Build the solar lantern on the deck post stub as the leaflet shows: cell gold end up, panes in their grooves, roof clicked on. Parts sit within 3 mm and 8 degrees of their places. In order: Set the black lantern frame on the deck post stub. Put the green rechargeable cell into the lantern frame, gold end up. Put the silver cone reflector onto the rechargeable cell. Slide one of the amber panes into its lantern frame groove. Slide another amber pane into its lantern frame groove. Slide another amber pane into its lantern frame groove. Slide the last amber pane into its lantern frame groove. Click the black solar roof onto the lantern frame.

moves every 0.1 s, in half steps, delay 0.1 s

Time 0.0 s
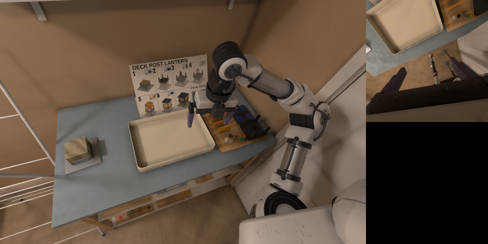C553 R528614335499600500599501515110e608600338

hold
B501502501
B502507505
B505515510
B507523516
B509530520
B511536524
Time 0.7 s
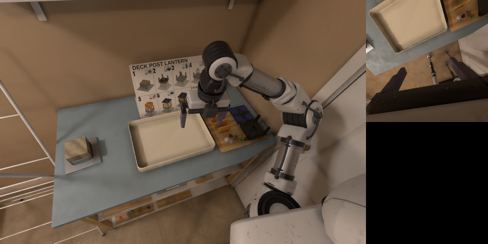C553 R518614334499600500598501518110e595600340

B512540526
B513542528
B513543529
B513543529
B512541527
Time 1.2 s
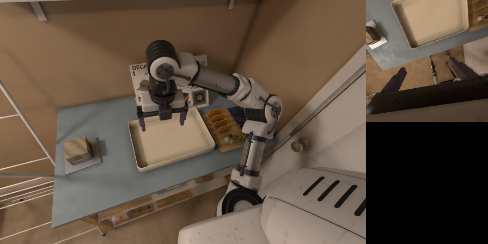C553 R485614329499600500596501527110e561600342

B511536524
B509531521
B508525517
B506518512
B503510507
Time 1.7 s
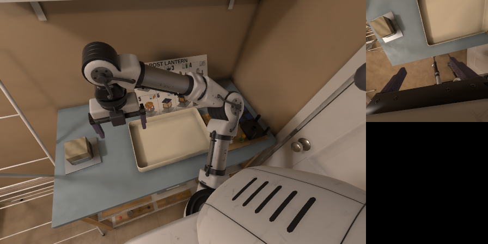C553 R460614323500600500594501534110e536600342

hold
hold
hold
hold
hold
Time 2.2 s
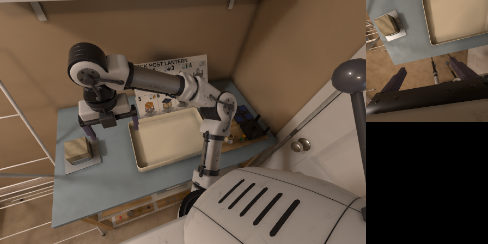C553 R458614322499600499594501535110e535600342

hold
hold
R525508510500504500460
R555518522500510500460
R585528535500520500460e591530498
R599532543500528500500e608532488
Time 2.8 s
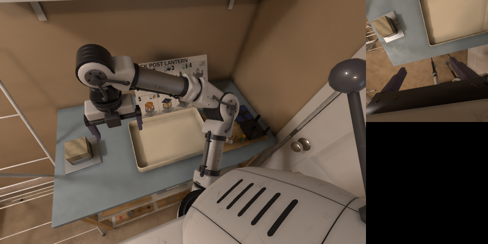C553 R464616325499600500595501531109e545603342

R608536543500532500460e617534476
R610536545499532498460e615534466
R610536545499532498467e612534457
R608536545499532498500e607532448
R608536543500532500500e601534439
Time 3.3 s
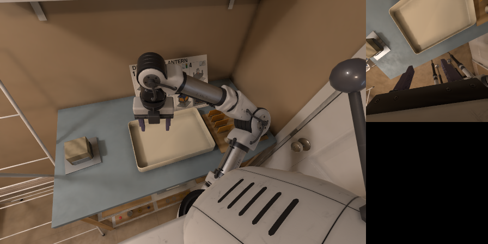C553 R491625336499600500600501504054e573612333

R608536543500532500500e594530431
R608536543499532498500e588510410
R608534545499532498500e580490392
R608534543499532498500e567496399
R608534543502532499500e553498406
